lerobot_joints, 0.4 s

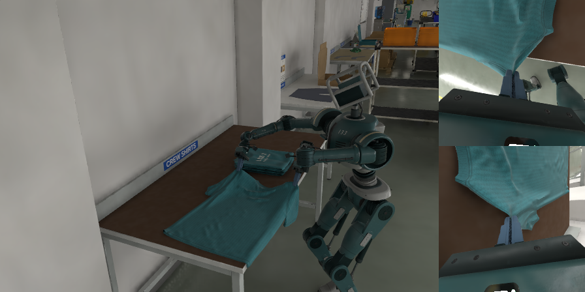R joints 56 65 -63 84 -73 53 -131, 550 -322 892, 39 54 -74, 54 52 66, 3. L joints 88 -11 -104 108 -109 100 72, 304 -66 886, 38 22 -90, -65 -63 -43, 3. Torso joints 379. Base. Camera 1028 1612 1829, -17 -91 -37, -98 20 -5
{"right_j1.pos": 56.3, "right_j2.pos": 64.9, "right_j3.pos": -63.0, "right_j4.pos": 84.4, "right_j5.pos": -72.8, "right_j6.pos": 53.4, "right_j7.pos": -131.1, "right_grip.pos": 2, "left_j1.pos": 88.2, "left_j2.pos": -10.7, "left_j3.pos": -103.9, "left_j4.pos": 107.6, "left_j5.pos": -109.0, "left_j6.pos": 100.3, "left_j7.pos": 72.4, "left_grip.pos": 3, "t1.pos": 378.9, "forward.pos": 0.0, "left.pos": 0.0, "turn_left.pos": 0.0}

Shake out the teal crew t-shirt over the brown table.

{"right_j1.pos": 56.3, "right_j2.pos": 64.9, "right_j3.pos": -63.0, "right_j4.pos": 84.4, "right_j5.pos": -72.8, "right_j6.pos": 53.4, "right_j7.pos": -131.1, "right_grip.pos": 0, "left_j1.pos": 88.2, "left_j2.pos": -10.7, "left_j3.pos": -103.9, "left_j4.pos": 107.7, "left_j5.pos": -109.0, "left_j6.pos": 100.4, "left_j7.pos": 72.4, "left_grip.pos": 5, "t1.pos": 378.9, "forward.pos": -0.1, "left.pos": -0.1, "turn_left.pos": 0.0}
